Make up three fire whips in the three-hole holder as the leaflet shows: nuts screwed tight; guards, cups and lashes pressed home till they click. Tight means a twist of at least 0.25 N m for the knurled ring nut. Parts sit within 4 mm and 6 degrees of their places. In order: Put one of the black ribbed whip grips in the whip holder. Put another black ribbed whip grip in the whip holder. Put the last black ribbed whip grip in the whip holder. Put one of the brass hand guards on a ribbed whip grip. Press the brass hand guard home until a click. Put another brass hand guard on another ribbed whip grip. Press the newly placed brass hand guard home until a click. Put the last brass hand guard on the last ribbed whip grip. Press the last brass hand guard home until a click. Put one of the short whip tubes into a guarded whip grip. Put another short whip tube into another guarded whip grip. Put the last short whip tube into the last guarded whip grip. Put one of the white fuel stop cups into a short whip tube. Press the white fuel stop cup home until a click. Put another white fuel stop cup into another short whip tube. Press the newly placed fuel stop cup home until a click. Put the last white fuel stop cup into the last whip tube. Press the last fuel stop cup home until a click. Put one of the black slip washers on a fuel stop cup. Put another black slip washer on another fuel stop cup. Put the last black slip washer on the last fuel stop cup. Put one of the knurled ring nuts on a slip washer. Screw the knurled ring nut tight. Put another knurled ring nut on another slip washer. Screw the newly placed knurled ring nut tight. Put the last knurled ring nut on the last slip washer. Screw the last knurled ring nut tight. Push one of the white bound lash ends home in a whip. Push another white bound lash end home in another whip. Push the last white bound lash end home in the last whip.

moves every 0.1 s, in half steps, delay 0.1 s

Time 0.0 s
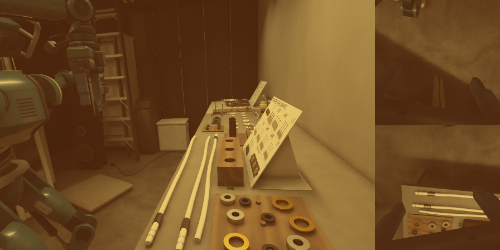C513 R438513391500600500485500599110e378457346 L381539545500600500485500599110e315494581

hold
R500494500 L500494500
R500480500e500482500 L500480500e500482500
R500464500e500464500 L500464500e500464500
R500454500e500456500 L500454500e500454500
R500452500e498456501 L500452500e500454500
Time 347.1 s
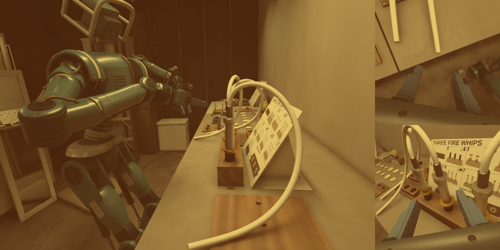C513 R511528451579534552554501416060e424520362 L495559582524594476430500429048e418474620

hold
hold
hold
hold
hold
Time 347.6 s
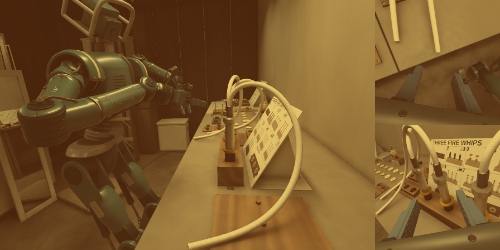C513 R511528450579534552554501416060e424519362 L495559582524594476430500429048e418474620

hold
hold
hold
hold
hold
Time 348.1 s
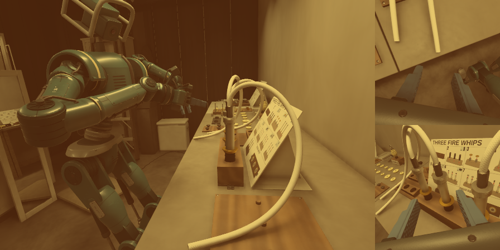C513 R511528450579534552554501416060e424519362 L495559582524594476430500429048e418474620

done
